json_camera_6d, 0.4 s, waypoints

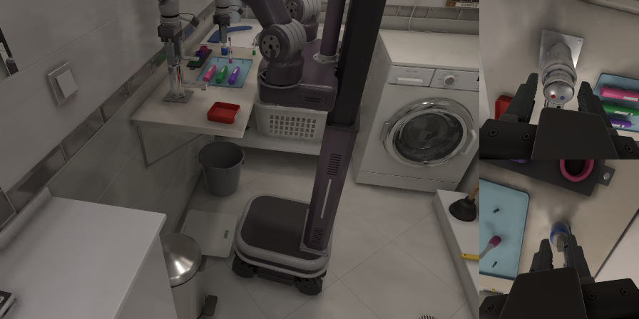R -83 -604 1671, -1 79 61, -28 -59 76, 24. L -245 -381 1248, -1 79 62, 18 -60 78, 58. Base. Camera 1491, 1 -79 -62
{"right": {"position": [-0.083, -0.604, 1.671], "rotation": [-0.959, 0.166, -0.228, -0.282, -0.590, 0.757], "gripper": 0.024}, "left": {"position": [-0.245, -0.381, 1.248], "rotation": [-0.983, -0.123, 0.134, 0.181, -0.604, 0.776], "gripper": 0.058}, "base": [0.000, 0.000, 0.000]}

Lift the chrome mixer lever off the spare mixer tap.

{"right": {"position": [-0.083, -0.592, 1.681], "rotation": [-0.960, 0.163, -0.225, -0.278, -0.592, 0.757], "gripper": 0.000}, "left": {"position": [-0.244, -0.379, 1.249], "rotation": [-0.983, -0.121, 0.135, 0.181, -0.598, 0.781], "gripper": 0.018}, "base": [0.000, 0.000, 0.000]}
